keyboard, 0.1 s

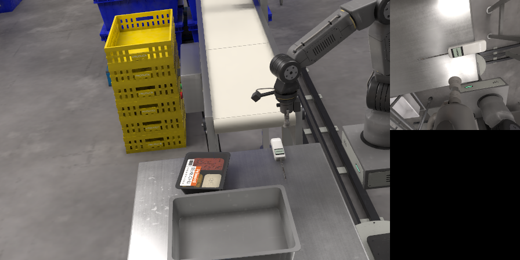R 190 866 1433, 0 100 0, -2 0 100, 40. Base. Camera 1869, -6 51 86, 99 12 0

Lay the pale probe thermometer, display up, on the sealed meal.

> a6 f13 w12
